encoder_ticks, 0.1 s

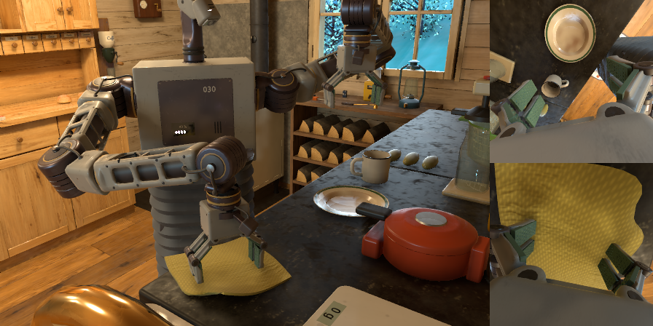R joints 73 10 -69 77 69 -102 45, 597 43 905, 0 0 -100, 28 -96 0, 112. L joints 53 114 -18 133 127 -106 33, 288 398 1153, 0 0 -100, 0 -100 0, 112. Torso joints 280. Camera 1309 7 1383, -94 10 -34, 12 99 -3
2879,2165,1257,2925,2837,884,2560,112,2656,3339,1841,3557,3490,843,2428,112,280

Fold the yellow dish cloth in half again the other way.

2862,2179,1267,2959,2827,872,2673,111,2655,3339,1842,3557,3490,842,2429,112,280
